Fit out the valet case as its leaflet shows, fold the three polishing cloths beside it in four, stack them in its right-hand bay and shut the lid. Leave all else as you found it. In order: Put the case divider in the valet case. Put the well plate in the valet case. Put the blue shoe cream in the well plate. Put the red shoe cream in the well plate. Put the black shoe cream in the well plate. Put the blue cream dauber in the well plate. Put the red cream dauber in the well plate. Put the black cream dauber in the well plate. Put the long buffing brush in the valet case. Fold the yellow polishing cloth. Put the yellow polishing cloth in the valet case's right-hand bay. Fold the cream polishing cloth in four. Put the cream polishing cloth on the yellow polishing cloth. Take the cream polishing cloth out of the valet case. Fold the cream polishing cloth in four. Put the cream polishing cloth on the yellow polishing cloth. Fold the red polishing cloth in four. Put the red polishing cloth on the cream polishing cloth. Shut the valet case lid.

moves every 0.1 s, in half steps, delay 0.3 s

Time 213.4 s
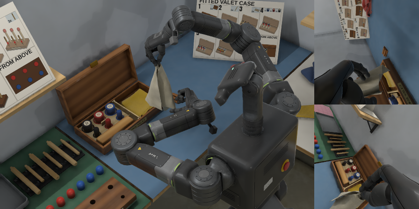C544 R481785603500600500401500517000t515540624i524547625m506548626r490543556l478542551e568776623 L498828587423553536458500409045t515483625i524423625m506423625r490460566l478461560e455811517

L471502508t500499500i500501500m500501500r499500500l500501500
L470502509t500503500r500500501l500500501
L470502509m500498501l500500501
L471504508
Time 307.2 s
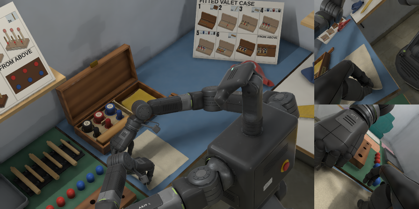C544 R443868550486598485434479428040t515519624i524574625m507575625r490540566l479539559e538832599 L467871527499600500432499426000t514460625i523453625m506451625r490457556l478458551e444811435

hold
R504498501
hold
hold
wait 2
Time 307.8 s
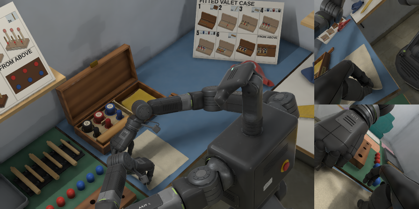C544 R443868551486598485434479428040t515519624i524574625m507575625r490540566l479539559e538832599 L467871527499600500432499426000t514460625i523453625m506451625r490457556l478458551e444811435

hold
R503498500t500506500i500495500m500495500
R503498500501500498500t500512500i500489500m500489500
R504500498502500497500t500512500i500489500m500488500
R505500497504500495500t500504499i500499500m500498500
R505502497505500497500t501512497i499495499m499494498r500500498l500501498e492488501
R504502495505500497500t500500499i500499500m500499500r499500500l500500501 Le499494502
R504502495505500497500t501508498i500494499m500494499r500500499l500500499
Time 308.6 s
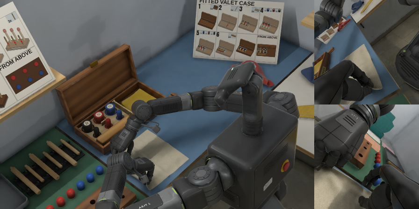C544 R443868550487598485433480428021t515529625i524565625m507565625r490540566l479539559e538832599 L467871527499600500432499426000t514460625i523453625m506451625r490457556l478458551e444811435

R504500495504500495500t499496502i501500501m500500501r500500501l500500501
R507502495505500494500t500502500i500498500m500498500
R507502495507500495500t501511497i499494498m499494498r500501498l500500498
R505502497505500497500t500498500i499500500m500501500r500500501l500500501
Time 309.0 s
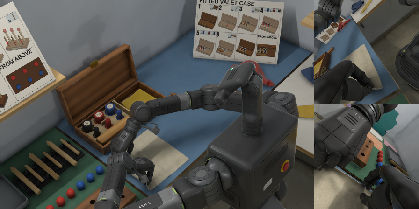C544 R444869550490599489433485427012t516535623i523562625m506562625r490540565l479539559e537830599 L467871527499600500432499426000t514460625i523453625m506451625r490457556l478458551e443810435

R505502497504500495500t499494502i500502501r500500501
R504502498504500495500
R502502497505500497500
R501504498t500499500
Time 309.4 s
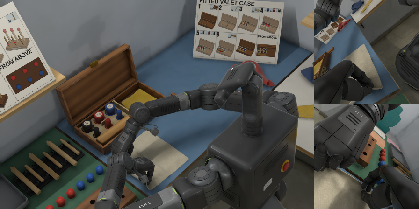C544 R445870549493600493432490427002t516541622i523557624m506557624r490541565l478539558e535828598 L467871527499600500432499426000t514460625i523453625m506451625r490457556l478458551e443810435

R499506502
R498508503500500500500
R499504502
R500500500
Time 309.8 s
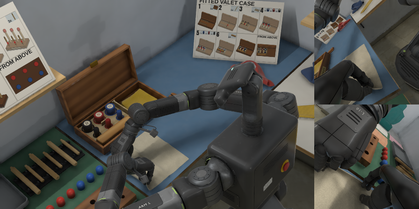C544 R445871549496600496432494427014t515532625i523561626m506562625r490540566l478539560e534828597 L467871527499600500432499426000t514460625i523453625m506451625r490457556l478458551e443810435

hold
hold
hold
R499498504
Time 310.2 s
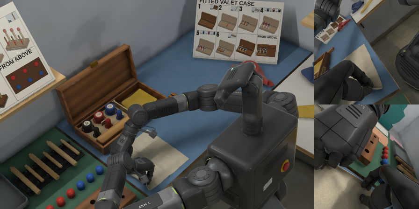C544 R444873549496600496432494427014t515532624i523561626m506562625r490540566l478539560e534828596 L467871527499600500432499426000t514460625i523453625m506451625r490457556l478458551e443810435

R495498506e493486499
R491498508e490480497
R487498510e488482493
R483498515e486486489
R482498516e483486486
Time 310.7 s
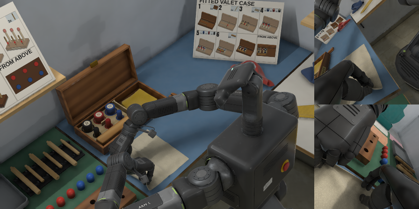C544 R443873550496600496432494427014t515532624i523561626m506562625r490540566l478539560e533827596 L467871527499600500432499426000t514460625i523453625m506451625r490457556l478458551e443810435

R481498518e482486484
R480498515e481486482
R480498515e482486481
R480498515e480486480
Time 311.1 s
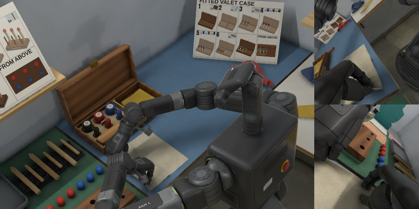C544 R439873553497600495432494427014t515532624i523561626m506562625r490540566l478539560e531824595 L467871527499600500432499426000t514460625i523453625m506451625r490457556l478458551e443810435

R479498517t499500500e480486477
R481498518e480488474
R482496516
R484496513
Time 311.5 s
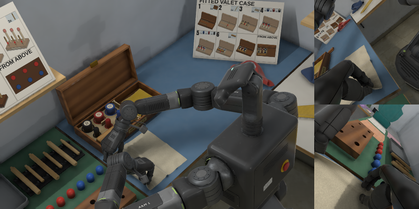C544 R435873556497600495432494427014t516532624i523561626m506562625r490540566l478539560e527821591 L467871527499600500432499426000t514460625i523453625m506451625r490457556l478458551e443810435

R489498507
R493498505
hold
hold
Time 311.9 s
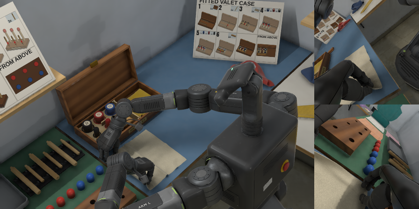C544 R430873559497600495432494427014t515532624i523561626m506562625r490540566l478539560e524819586 L467871527499600500432499426000t514460625i523453625m506451625r490457556l478458551e443810435

hold
R503496502 Lt504473488i497511495m499511493r500500501
R503492500 Lt503490494i500499499m500499497r500500503l501502502
R503490500 L501498498t501509499i501486502m501485500r500502508l500501504
R504488498 L500498497t501516499i501480501m501482500r500501506l500501505
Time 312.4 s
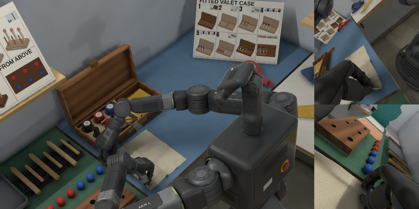C544 R430873559496600496432494427014t516533624i523561626m506562625r490540566l478539560e522818584 L467871527499600500432499426000t514460625i523453625m506451625r490457556l478458551e443810435

R504488498 L497500495t500519501i499480500m500481501l500501504
R504488498 L495502493t500511501i499489499m500491500r500500502l500500502
R504490498 L495502491t500503500m500498500r500500502l500500502
R506492499 L496500492i500501500r500500502l501500502
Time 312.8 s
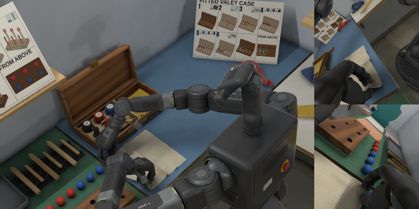C544 R430871559496600496432494427014t515532624i523561626m506562625r490540566l478539560e522818584 L467871526500600500432500426018t515470624i525437626m506436625r490459563l478460556e444810435

R504494501 L498500496t500499500i500501500
Lr500501501
L503498500l500500501
hold
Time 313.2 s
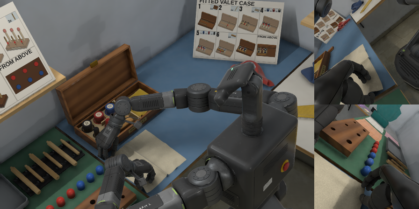C544 R430870559496600496432494427014t515532624i523561626m506562625r490540566l478539560e523817585 L466872524500600500432500426030t515476624i524431625m506431625r490459565l478460558e444810433

hold
R507490501t500494500i500506500m500506500 L503488500t500506500i500494500m500494500
R512484501t500488500i500512500m500511500 L501478498t500512500i500488500m500488500
R516474505t500484500i500516500m500515500 L502468501t500513500i500487500m500487500
R522470507t500483500i500517500m500516501 L505462504
R529470512501500498500 L514462511501500498500
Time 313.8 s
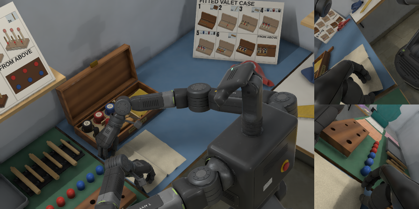C544 R430870559496600496432494427016t515531624i523562626m506563625r490540566l478539560e523817586 L466871524500600500432499426032t515477624i524430625m506430625r490460566l478461559e444810433

R534474519m500506500 L525470520
R535478523e525480543 L535476530
R537482527501500498500 L538480535
R539482528 L542482538
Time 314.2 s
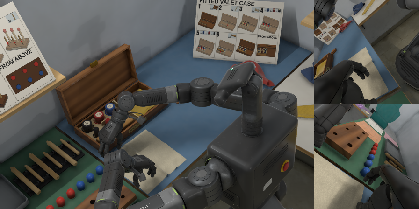C544 R434864561497600496432495427054t515512624i523582626m506581626r490540566l478539560e527815592 L466864525500600500432500426057t515489624i524417625m506417625r490460566l478461559e444808433

R539484525501500498500 L541484535503500500500e486496540
R534484524501500498500 L538484532
R531486522 L533486529
R525486517501500498500 L527488524
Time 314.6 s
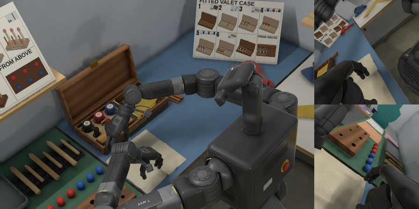C544 R441861566497600497432496427058t515510624i523583626m506583625r490540566l478539560e533812602 L474860532500600500432500426058t515490624i524417625m506417625r490460566l478461559e441808441

R519490512 L520492516
R512494507 L511494509
hold
L503498500
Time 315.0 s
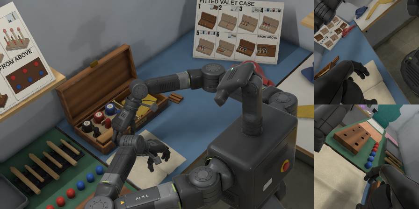C544 R447858571498600498432498427058t515510624i523583626m506583625r490540566l478539560e538811608 L480858538501600501432501426058t515490624i524417625m506417625r490460566l478461559e439808448

hold
hold
R503502500 L504502501
R504506501 L504506501
R504512501 L503512502
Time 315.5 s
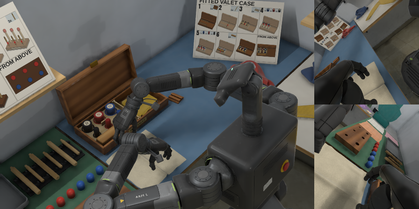C544 R448858572499600499432498427058t515510624i523583626m506583625r490540566l478539560e539811609 L481857539501600502432501426058t515490624i524417625m506417625r490460566l478461559e439808449

R505514504 L505516504
R505518504 L505518504
R505520504 L506520502
R506522502e501506498 L506522502
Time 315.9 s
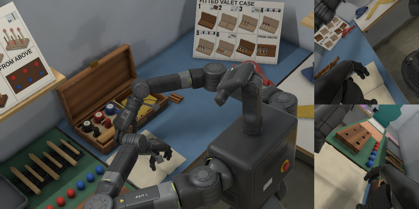C544 R449859572499600498432498427058t515510624i523583626m506583625r490540566l478539560e539812609 L482859539501600501432501426058t515490624i524417625m506417625r490460566l478461559e439808450

R505522504 L508522503
R505520504 L506522505
R506522502 L505524504
R506520502 L503522502
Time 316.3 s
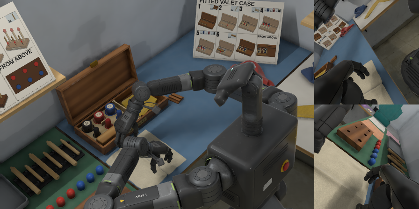C544 R449864572499600498432498427058t515510624i523583626m506583625r490540566l478539560e540814609 L482864540501600501432501426058t515490624i524417625m506417625r490460566l478461559e439810451

R504522501 L504520501
R503520500 L503520500
R503516500 L503518500
R503514500 L503514500
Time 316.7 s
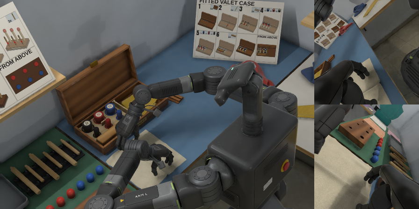C544 R450869573499600498432498427058t515510624i523583626m506583625r490540566l478539560e540816608 L483869541501600501432501426058t515490624i524417625m506417625r490460566l478461559e439813452

R502510501 L503508500
hold
L502502501
L502502501
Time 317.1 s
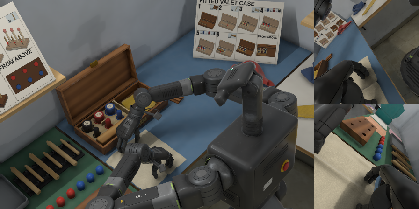C544 R450873573499600498432498427058t515510624i523583626m506583625r490540566l478539560e540819608 L483873541501600501432501426058t515490624i524417625m506417625r490460566l478461559e439815452

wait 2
Rt500507500i500495500m500495500 Lt500494500i500505500m500505500
hold
Rm500495500 Li500505500m500505500
Rt500505500i500495500m500495500 Lt500495500i500505500m500505500
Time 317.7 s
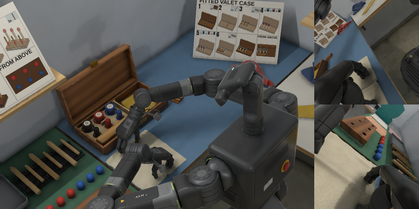C544 R450873573499600499432498427058t515510624i523583626m506583625r490540566l478539560e540819607 L483873541500600501432501426058t515490624i524417625m506417625r490460566l478461559e439815452

Ri500495500m500495500 Lt500495500i500505500m500505500
Rt500504500i500495500m500495500 Li500505500m500505500
Rt500504500i500494500m500495500 Lt500495500i500504500m500505500
Rt500505500i500494500m500495500 Li500504500m500505500
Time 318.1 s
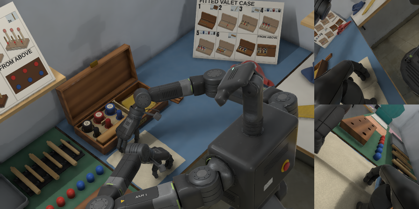C544 R450873573499600499432499427048t515515624i523578626m506577625r490540566l478539560e540819607 L483873541500600501432501426049t515487624i524423625m506423625r490460566l478461559e439815452

Ri500494500m500495500 Lt500495500i500504500m500505500
Rt500505500i500494500m500495500 Lt500495500i500504500m500505500
Rt500505500i500494500m500495500 Lt500495500i500504500m500505500
Rt500505500i500494500m500495500 Lt501495500i500504500m500505500
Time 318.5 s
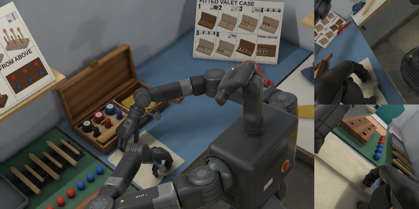C544 R450873573499600499432498427039t515517624i523570626m506571625r490540566l478539560e540819607 L483873541500600501432501426040t515483624i524428625m506429625r490460566l478461559e439815452

Rt500505500i500494500m500495500 Lt501495500i500504500m500505500
Rt500505500i500494500m500495500 Lt501495500i500504500m500505500
Rt500506500i500493500m500495500 Lt500495500i500504500m500505500
Rt500506500i500493500m500495500 Lt500495500i500504500m500505500
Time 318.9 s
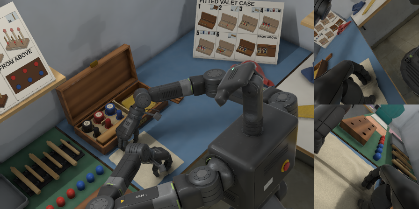C544 R449873573499600499432498427028t515521624i523563626m506564625r490540566l478539560e540819607 L483873541500600501432501426031t514480624i524433625m506436625r490460566l478461559e439815452

Rt500506500i500493499m500495500 Lt500494500i500504500m500505500
Rt500506500i500493499m500495500 Lt500494500i500505500m500505500
Rt500506500i500494499m500495500 Lt501494500i500505500m500505500
Rt500506500i500495499m500495500 Lt501494500i500505500m500505500
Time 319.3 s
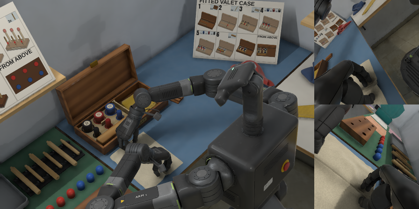C544 R449873573499600499432498427015t515527625i524555626m506558625r490540566l478539560e540819607 L483873541500600501432501426021t515476624i524438625m506442625r490460566l478461559e439815452

Rt500507500m500495500 Lt501494500i500505500m500505500
Rt500508499m500494499 Lt500494500i500505500m500506500
Rt501514496i498494498m499494497r500500499l501500499 Lt500494500i500505500
Rt503525491i496489495m499489494r500500497l501500497 Lt500493499i500505499
